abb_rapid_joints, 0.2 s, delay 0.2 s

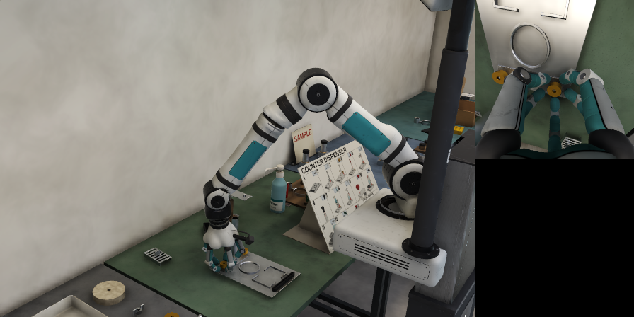R joints -36 43 103 -12 40 1, 489 266 32, 0 -17 -99, 71 70 -12, 37, tips 0 -26 146, 25 -8 146, 15 21 146, -16 23 145, -25 -8 147. Torso joints 716. Base. Camera -383 1390 943, 55 -75 -37, -80 -60 3
MoveAbsJ [-35.7,43.3,102.8,-12.4,40.3,0.6], vmax, fine, tool0;
g_MoveTo 37.2;
Set_thumb [0.0,-26.0,145.6];
Set_index [24.5,-7.8,145.9];
Set_middle [15.3,20.8,145.9];
Set_ring [-16.4,22.6,145.5];
Set_little [-25.2,-8.0,146.6];
Set_torso [716.1];
Set_base [0.0,0.0,0.0];

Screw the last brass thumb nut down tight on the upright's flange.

MoveAbsJ [-35.6,43.3,102.9,-12.0,40.3,-4.7], vmax, fine, tool0;
g_MoveTo 33.4;
Set_thumb [0.0,-23.3,146.6];
Set_index [22.3,-7.3,146.4];
Set_middle [13.4,18.7,146.4];
Set_ring [-14.3,20.4,146.6];
Set_little [-22.3,-7.1,146.5];
Set_base [0.0,-0.1,0.0];
